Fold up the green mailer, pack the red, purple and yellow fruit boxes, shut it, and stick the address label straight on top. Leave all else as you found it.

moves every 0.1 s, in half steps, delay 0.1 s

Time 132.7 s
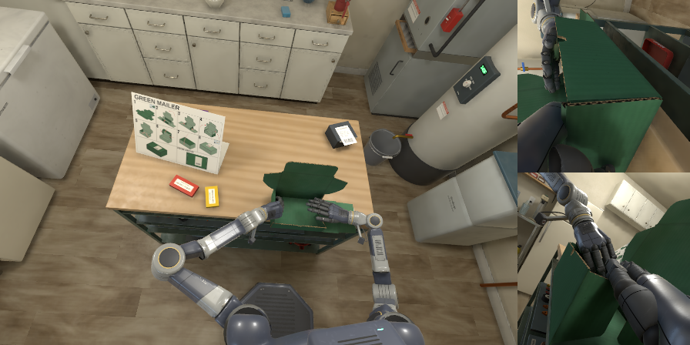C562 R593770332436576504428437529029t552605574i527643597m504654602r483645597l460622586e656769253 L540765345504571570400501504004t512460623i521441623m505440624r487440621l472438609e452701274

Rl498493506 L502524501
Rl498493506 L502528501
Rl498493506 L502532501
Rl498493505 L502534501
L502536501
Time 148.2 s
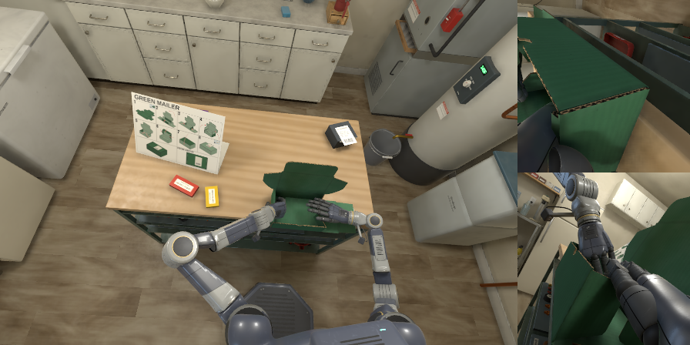C562 R593771332436577503427438529028t550606575i527643597m504654602r483645597l460623585e656769253 L540768346486570570404474507018t515471625i522438625m503436625r488436622l473433609e459694281

Rt501500501l498491509 L491498506506500484500t500499499i499505498
R496522502494500498500t500500501 L494490506505502482500i499504498
R497520505498500499500 L498488503505502482500i500503499
R497518505499500497500t501499501 L499492502503502488500t500501500i500502499
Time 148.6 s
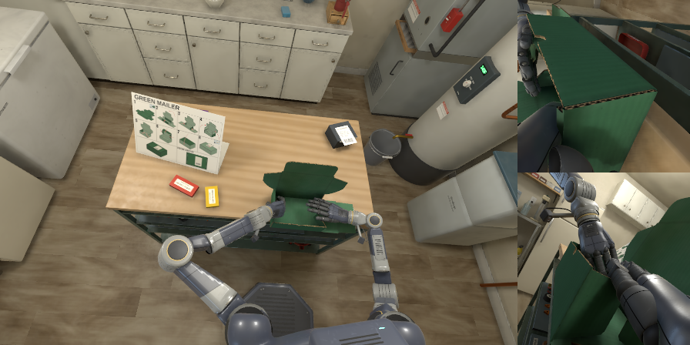C562 R593771332436577504427438528028t551606574i527643597m504654602r483645597l461623586e656769253 L540766346493571570401484505016t515470624i521440624m503436625r488436622l473433609e456696278

R498518506501500498500t502498501l497492507 L500496500i500501500
R499516504504500498500l497492507
R499516504504500498500l498493506 Li499500500
Rt503498503
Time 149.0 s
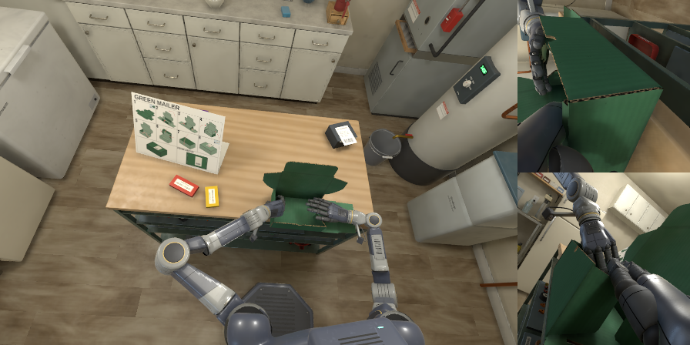C562 R593771334436577508427436524027t550606573i527643597m504654602r483645597l460618590e655769253 L540765347497570571401490506017t515470624i521439625m503436625r488436622l473433609e454697277

R499516502498502499500t502498503l499497503 Li499500500
Rl499498502 Li501500500
Rt499498503l500499501 Li501500500
Rt498499503l500499501
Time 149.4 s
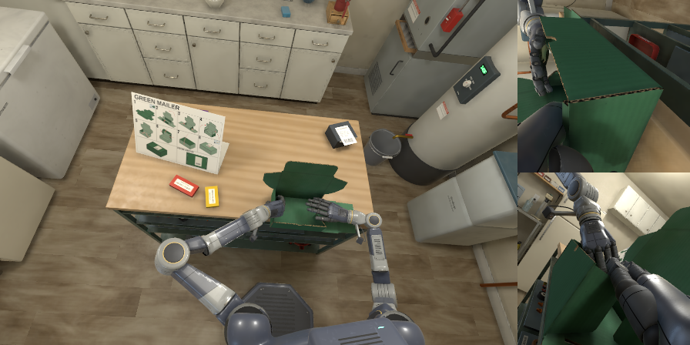C562 R593771334436576510427436523028t551606573i527643597m504654602r483645597l460618591e655769253 L540765346497570571401490506018t515470624i520437625m503436625r488436622l473433609e454697277

R500516500t498499503l500499500
Rt498499503l500499500
Rl501500500
Rt498499504l501501499 Li500500501
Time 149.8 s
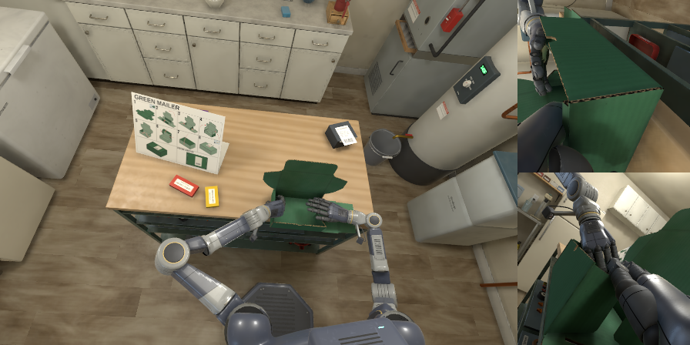C562 R593771334436576510427436524027t550606573i527643597m504654602r483645597l461618590e655769253 L540765347497570571401490506018t515470624i521437625m503436625r488436622l473433609e454697277

Rl500501499
Rt499498504l500502498
Rt498498503
Rt498498504l500502498
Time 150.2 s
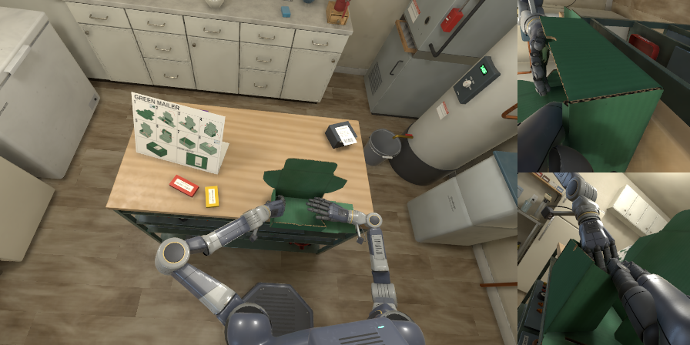C562 R593771334436576509427436524027t550606574i527643597m504654602r483645597l461621587e655769253 L541765347497570571401490506019t515470624i521436626m503436625r488436622l473433609e454697277

Rt503496504l500502498 Lt500499500i500503499m501502500r500504499l500502500
Rt505495505 L500500500499500494500t500497500m501504500r500506499l500505500e499496497
L500500500499500490500r500506500e494504494
Rl499500500 L500500500499500487500t500497501m500504501r500505500l500505500
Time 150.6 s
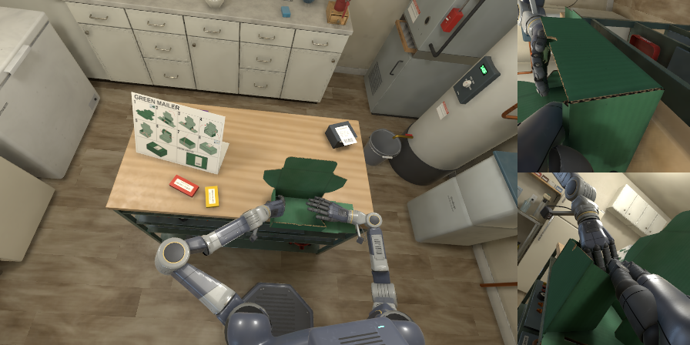C562 R593771334436576509427436525027t549606574i527643597m504654602r483645597l461624584e655770253 L541765347498571571401491506017t515469624i521437626m504438625r488439621l473436609e454697276

L500498500500500486500t500497501i500501500m500499501r500505500l500505500
Rt502497504 Lt500496500m500498500r500500499l500505500e493514493
Rl499498502 Lt499494500r500500499l500505500
Lt499494500l500505500
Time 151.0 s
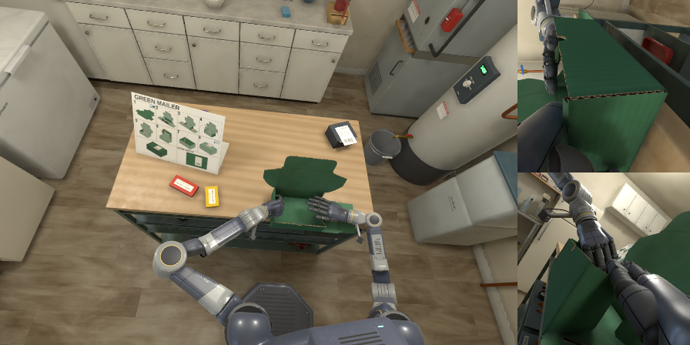C562 R593771334436576509427436525028t550605574i527643597m504654602r483645597l460625583e655770254 L541765347504571571400500506012t516466625i521438626m504439626r487442622l473442609e452700274

Rt502497504 Lt500496498i500503499m500502499l500499500
Rt501498504l500498502 Lt502482493i499510497m500506498r500502499
Rt501498503 L500500500499500497500t504470485i499517494m500509497r501504498
Lt504466482i499517493m500509496r501505498l500502499
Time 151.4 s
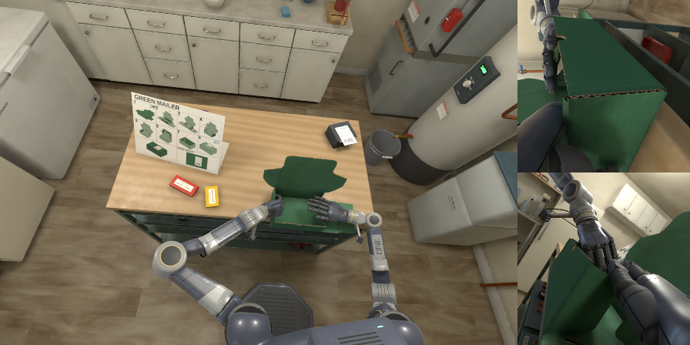C562 R593771334436576509427436525028t550605575i527643597m504654602r483645597l460623585e655770254 L541765347504571571400499506007t516462624i521441625m504440625r487441621l473442609e452699274

Rt501497503 Ll500504499
R498514499l500499502 Lm500508496
hold
Rt502497504 L504498498
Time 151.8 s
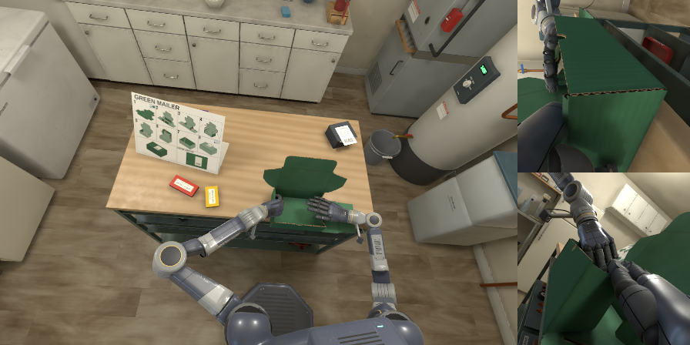C562 R593771334436576509427436525028t549606574i527643597m504654602r483645597l460623585e655770254 L540765347504571570400500506003t516461624i521443624m504442624r488442621l472443609e452700274

Rt501498504l501499501 L505496496l500504499
hold
hold
Rt500498503l500498502 L505498496
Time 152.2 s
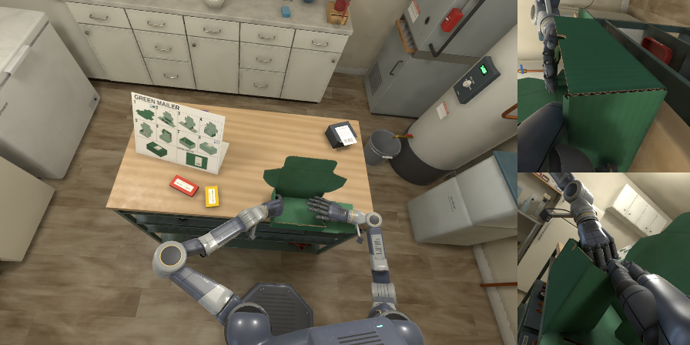C562 R593771334436576509427436525028t550605574i527643597m504654602r483645597l460623585e655770254 L540765347504571570400500506003t516461624i521443624m504442624r488442621l472443609e452699274

hold
Ll501502499
Rt499498503 L505502496
L505506496e504500505
L505510496e502502504
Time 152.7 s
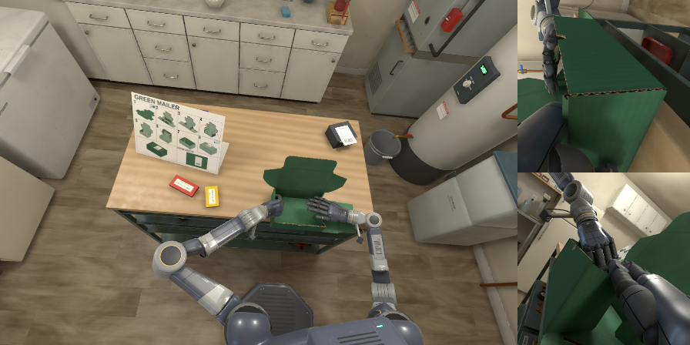C562 R593771334436576509427436525028t549606574i527643597m504654602r483645597l460622586e655770254 L540765347504571570400500506003t516461624i521443624m504442624r488442621l472443609e452700274

Rt500498503 L505514496
L505518496
Rt500499503 L505522496
L504522498t505466481i499516493m501507497r500503499l501501500
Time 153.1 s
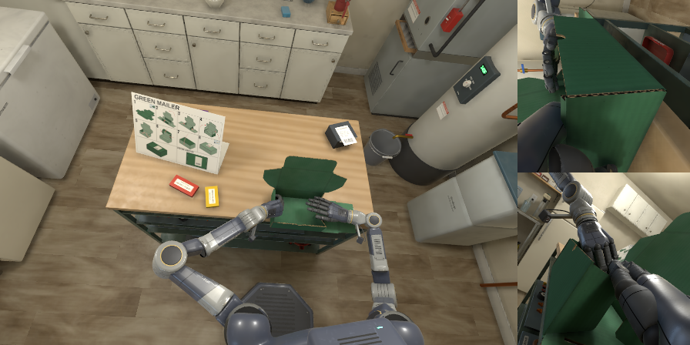C562 R593771334436576509427436525027t547606574i527643597m504654602r483645597l460622586e655770254 L541765347504571571400500506003t515462624i521444624m503443624r488443621l472443609e453699275

hold
Rt501498503
Rt502497503l501499501
hold
hold
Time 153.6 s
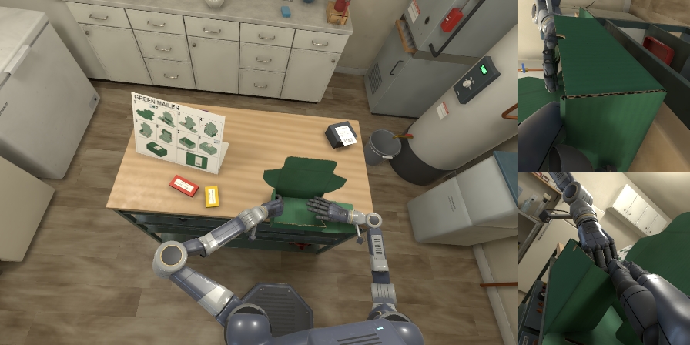C562 R593771334436576509427436525027t549606574i527643597m504654602r483645597l460622586e655770254 L541765347504571570400501505003t514462623i522444624m504443624r488443621l472443609e453699275

Rl501499502 L502518497
R500510500t501498504 L502514497
R498492499l500500501 L502512497
R497472498 L502508497
R487454501502498501500t502498502l500499501 L502506497
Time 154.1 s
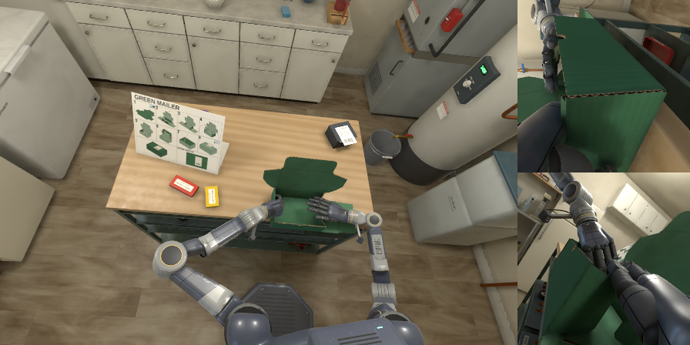C562 R593770334436577509427437525029t550605576i527643597m504654602r483645597l461622586e655769254 L541765347504571570400501505003t515462623i522444624m504443624r488443621l472443609e453699275

R476446503501498503500t504499499l500502497e507478522 L499504497
R458448505500498507500t505500498l499502497e503478528 L499502497
R443450510499496509500t504501497l499501499e491482535
R437450511499496509500e485484540
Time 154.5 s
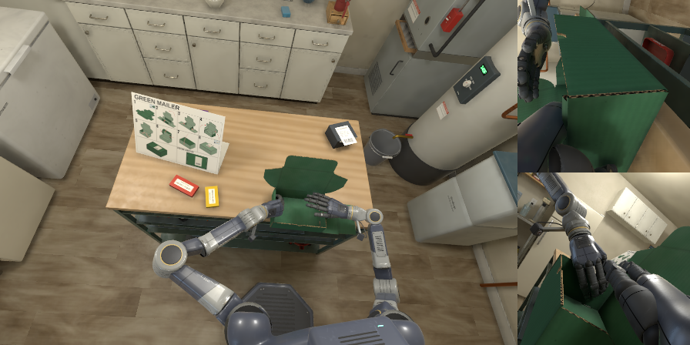C562 R587760335435575508428435524030t554603577i527643597m504654602r483645597l461623585e657766258 L541765347505571570400500506003t515462623i522444624m504443624r488443621l473443609e452699275

R436448513499496509500l500499501e484484542
R436450513499496512500l500501499e482484541
R440454510499498512500l500501499
R463472504l500499500
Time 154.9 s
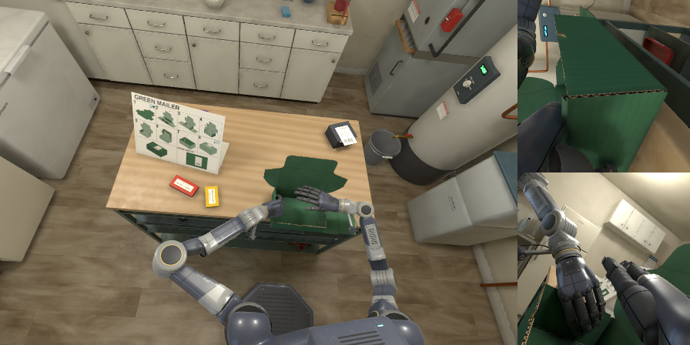C562 R573749338429571504432430522030t556604575i527643597m504654602r483645597l460623585e653762268 L541765347505571570400500506003t515462623i522444624m504443624r488442621l473443609e452699274

R488490499l500500499
Rl500499500
hold
Rl500500501 Lt504466483m500508497l500502499
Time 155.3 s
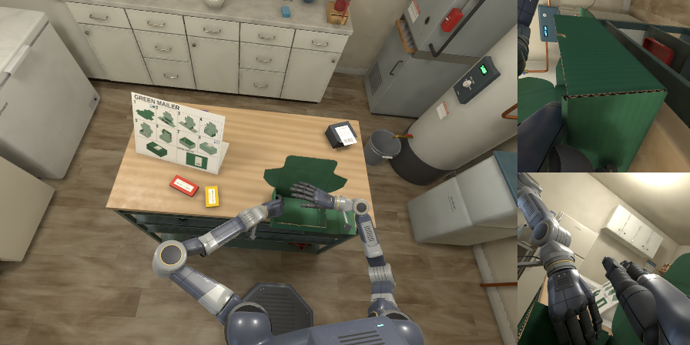C562 R568745339427569504434429522030t556604575i527643597m504654602r483645597l460623584e652761270 L541765347505571570400500506003t515461623i522444624m504443624r488442621l473443609e452699274

R501500498500498500500
Lt502482493i499508497m500504498r500502499l500501500
R501500498500500500500 L502500501t500500499i500501500m501500500r500501500l500500501
L502498504t500501500i500499500m501499500r500498500l500498500
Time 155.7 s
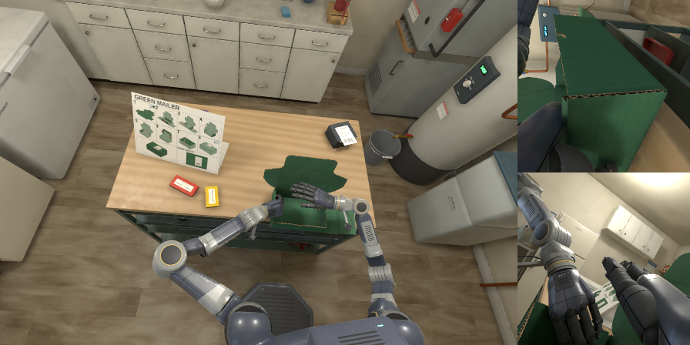C562 R568745339427569503434429522030t556604575i527643597m504654602r483645597l460623585e651761271 L541765347505571570400500506004t515462624i522443624m504443624r488442621l472443609e452699274

L501498506502502501500t500502500i500497500m500497500r500497500l500498500
L501496503t500502500i500496500m500496500r500496500l500496500
R499498497 Lr500497500l500496500
Lt500501499
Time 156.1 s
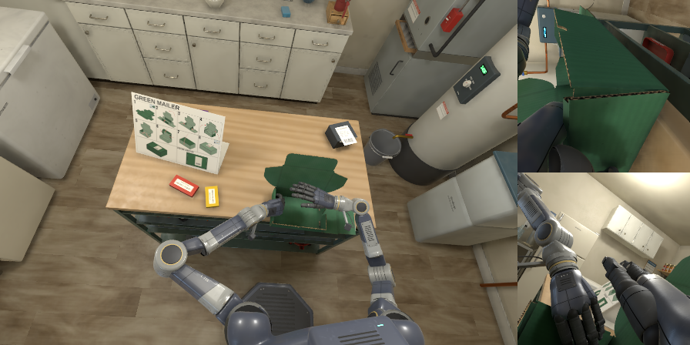C562 R568745339427569504434429522030t556604575i527643597m504654602r483645597l460623585e651761270 L541765348505571570400500507011t515466624i522439625m504439624r487439621l473440609e452700275

hold
L501500498m500501500
Li500501499
hold
hold
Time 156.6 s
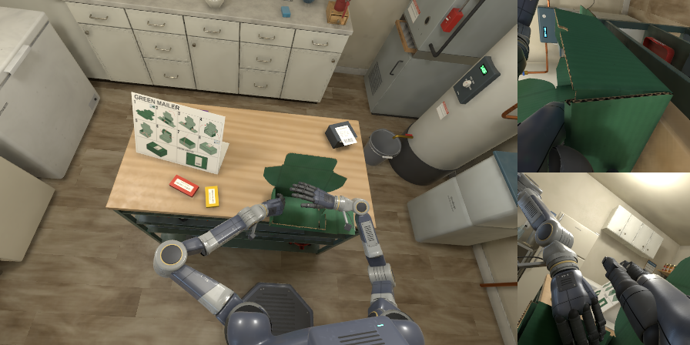C562 R568745339427569504434429522030t556604575i527643597m504654602r483645597l460623585e651761271 L541765348505571571400500507014t515468623i522438625m504439624r487438621l473437609e452700275

hold
Li499498500m500499500r500503501l500502500
L499500497t500495499i499501500m500501500
Lt500494499i499502500r500503500
L499500497t501493498i499504499
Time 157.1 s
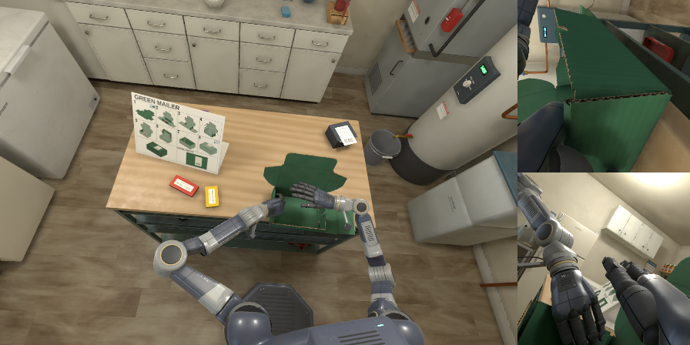C562 R568745339427569504434429522030t556604575i527643597m504654602r483645597l460623585e651761271 L541765348505571571400500507014t515467623i521437625m504438625r487440622l473439609e452700275

Lt501495499
Lt501497500i500502500m500502500r500501500l500501500
Lt500499500i500501500
L501498498t500496499m500502499r500502499
L500498500t502485495i500507498m500504498r500503499
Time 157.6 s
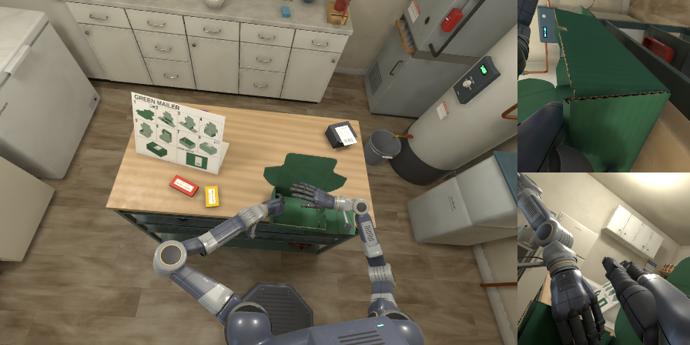C562 R568745339427569504434429522030t556604575i527643597m504654602r483645597l460623585e651761271 L541765348505571571400500507011t515466623i521439624m504440625r487441622l473440609e452700275

L501500503501502498500t503473488i500514495m500508497r501505498
L499500504t504471485i499515494m500509496r501505498
L498498503500502500500t504472486i499514494m500510496r501506498l500502500
hold
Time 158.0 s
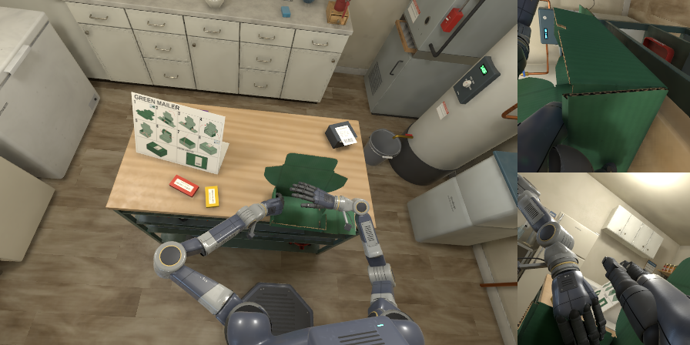C562 R568745339427569504434429522030t556604575i527643597m504654602r483645597l460623585e651761271 L541765349506571571400500508003t515460622i521442624m504442624r488442621l473440609e452703274

Li500515494
hold
Lt503472486
hold
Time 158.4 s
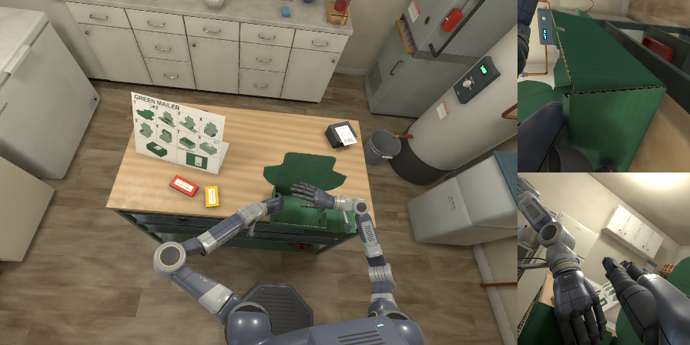C562 R568745339427569504434429522030t556604575i527643597m504654602r483645597l460623585e651761271 L540765349506571570400500509003t516461622i522442624m504442624r488443621l473442609e452704274

L502504497
L502508497
L501512498
L501516498
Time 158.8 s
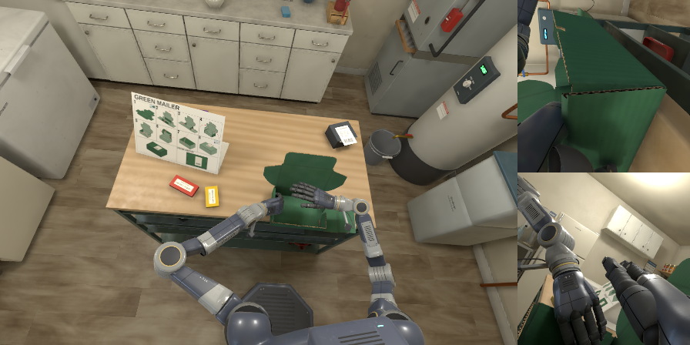C562 R568745339427569504434429522030t556604575i527643597m504654602r483645597l460623585e651761271 L541765349506570571400500508003t515461622i522443624m504443624r488443621l473442609e452704274

L499520497
L499524497e502510504
Lt505470485m501508497r500504498
hold
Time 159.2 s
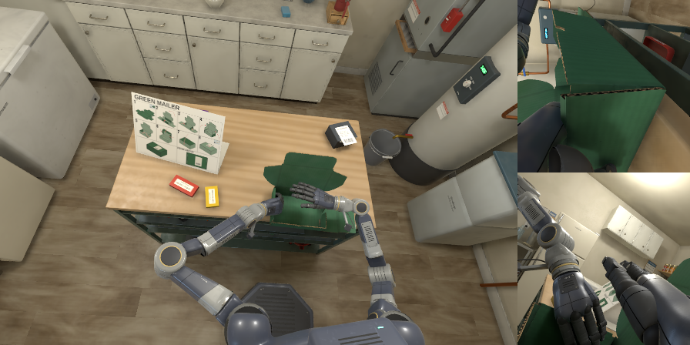C562 R568745339427569504434429522030t556604575i527643597m504654602r483645597l460623585e651761271 L541765349506570571400500508003t514461622i522443624m503443624r488443621l473442609e452704275

hold
Lt504476489i499510496m501506497r501503499
L499524497t503481492i499508497m500505498r501502499
L498526499t503484494i499506498m500504499
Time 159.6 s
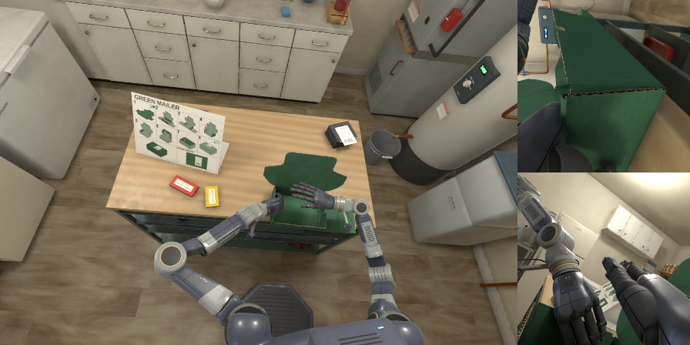C562 R568745339427569504434429522030t556604575i527643597m504654602r483645597l460623585e651761271 L541765349506571571400500508003t514461622i522443624m504442624r488442621l473442609e452703275

L498528499t503486495i499505499m500503499r500501500
L497532498t503488496i499504499
L496534499t503489496i500503499m500502499
L496534499t503490497
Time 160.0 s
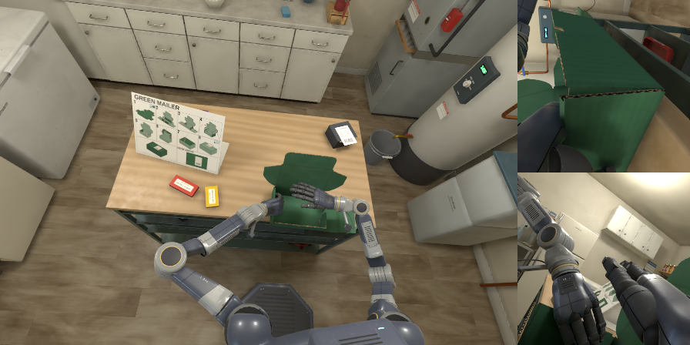C562 R568745339427569504434429522030t556604575i527643597m504654602r483645597l460623585e651761271 L541766349506571570400501508005t513462623i520443624m504442624r488442621l473442609e452704275

L496536499
Lt504491497i500502499
hold
hold
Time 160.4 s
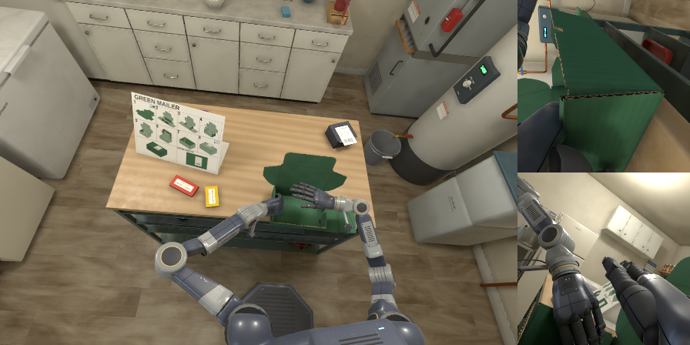C562 R568745339427569504434429522030t556604575i527643597m504654602r483645597l460623585e651761271 L541766349506573569400501508005t512463623i521443624m504442624r488442621l473442609e452705275

L493534503t504493498i500501500m501501500
Lt504495499i500499500m501500500
L493536503t504496499
Lt504497500i500499501
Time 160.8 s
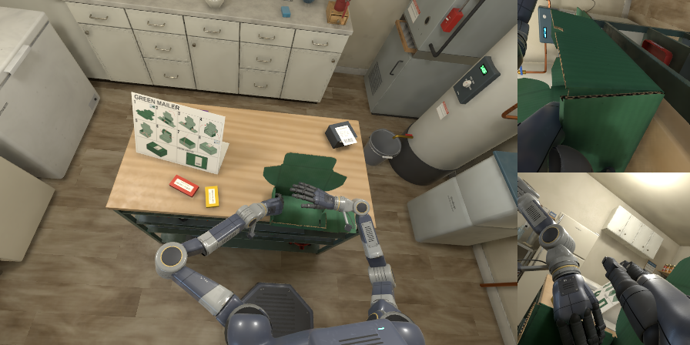C562 R568745339427569504434428522030t556604575i527643597m504654602r483645597l460623585e651761271 L541766349506573568400501508007t512464623i521442624m504442624r488443621l473442609e452705275

L492538504t503497500i500499501
L491538506
Lt502497499i500499500m500499500
hold
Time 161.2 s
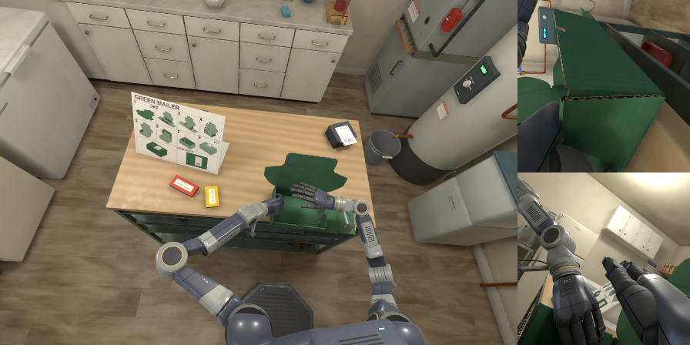C562 R568745338427569504434428522030t556604575i527643597m504654602r483645597l460623585e651761271 L541767348506574567400501508009t513465624i521441625m505442624r488443621l473442609e452706276

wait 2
L488538507
L487540508
L487542508
L487544508
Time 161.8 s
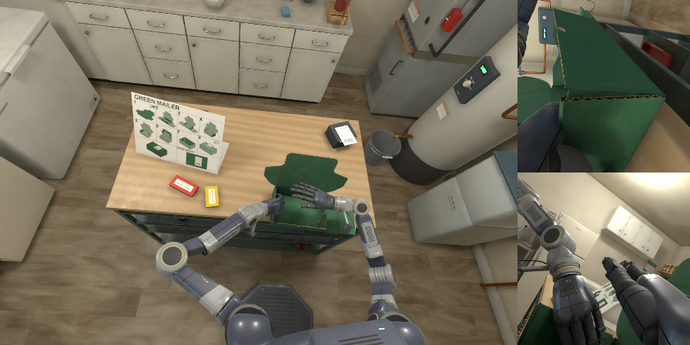C562 R568745338427569504434428522030t556604575i527643597m504654602r483645597l460623585e651761271 L542767348507574567400501508010t513466624i521440625m505441624r488443621l473442609e452706276

hold
L484546509
hold
hold
